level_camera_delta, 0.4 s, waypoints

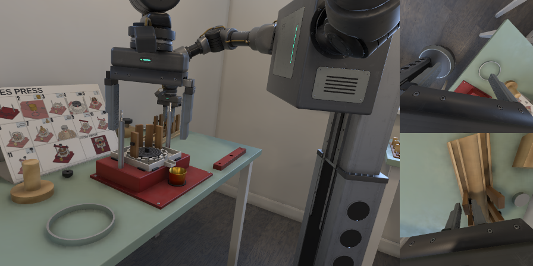R -128 311 1305, 1 100 0, -94 0 35, 25. L -74 117 430, 0 100 0, -99 0 15, 110. Base. Camera 1174, 2 27 96, 100 -9 0

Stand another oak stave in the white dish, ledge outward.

R500502500500500500500 L500500500 B500500500
